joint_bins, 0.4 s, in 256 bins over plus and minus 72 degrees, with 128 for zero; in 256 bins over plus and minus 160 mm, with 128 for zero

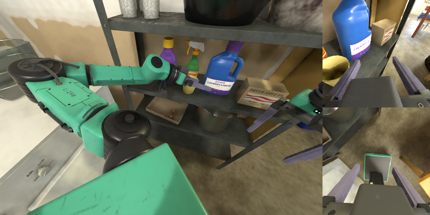R joints 120 11 -96 74 -61 98 -117, 388 47 443, 0 0 -100, 0 -100 0, 80. L joints 69 131 -83 132 -31 18 134, 423 333 424, 86 -28 -43, -19 -95 24, 80. Torso joints 666. Camera 89 72 707, 31 59 -75, 89 -46 0

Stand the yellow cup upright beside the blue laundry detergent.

128 128 128 128 128 128 128 255 128 128 127 136 128 128 126 255 128
